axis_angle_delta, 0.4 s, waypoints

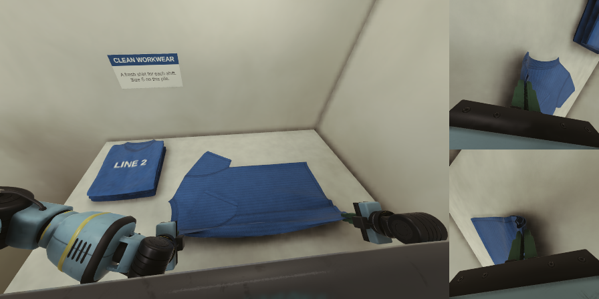R 309 -473 68, 51 1 -86, -86 0 -51, 4. L 308 136 69, 52 1 -86, 86 1 52, 4. Base. Head -6 43. Camera 99 -8 644, 73 -7 -68, -10 -99 0

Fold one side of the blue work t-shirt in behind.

right position: -2.6 0.0 -2.4; rotation: -0.09 1.00 0.02 2.4; gripper: 0.0
left position: -2.5 0.0 -2.4; rotation: 0.11 0.99 -0.01 2.2; gripper: 0.1
base: 0.0 0.0 0.0
head: 0.2 0.0
